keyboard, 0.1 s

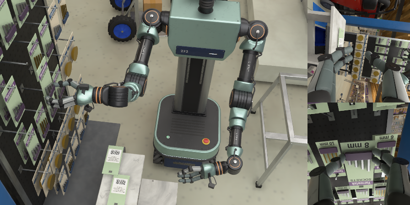R -342 933 846, -99 3 10, -10 -5 -99, 62, tips 0 -40 145, 12 39 147, -12 39 147. L 144 1372 761, -98 14 -15, -13 -99 -8, 28, tips 0 23 145, 12 -22 147, -12 -22 147. Camera 1741, 1 76 65, 100 -2 0

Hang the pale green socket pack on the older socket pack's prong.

R> a10 r1 w2 x14
